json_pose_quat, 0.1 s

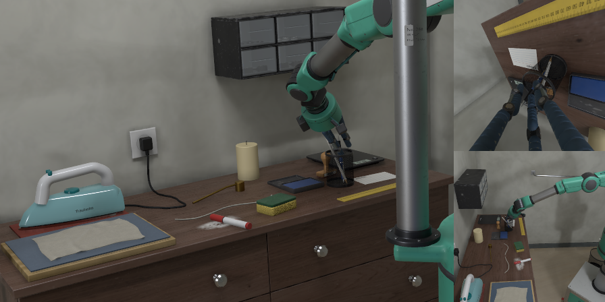R 893 450 113, 63 -22 -74, -75 8 -66, 26. Camera -1256 156 631, 93 28 -23, 27 -96 -7
{"arm": {"position": [0.893, 0.450, 0.113], "rotation": [0.182, -0.606, 0.710, -0.309], "gripper": 0.026}}

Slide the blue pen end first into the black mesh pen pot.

{"arm": {"rotation": [0.183, -0.606, 0.710, -0.309]}}
